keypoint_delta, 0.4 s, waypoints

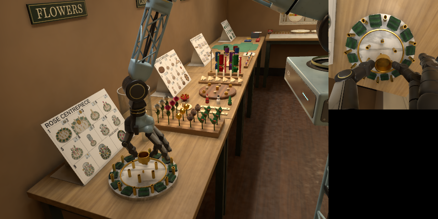R -127 575 868, 0 100 0, 100 0 -10, 44, tips 0 -35 176, 30 101 173, 0 33 178, -30 100 174. Camera 692, -3 41 91, 100 7 0

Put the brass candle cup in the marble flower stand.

R495525495511500497482501503t500505499i500500500m500492498r500501500
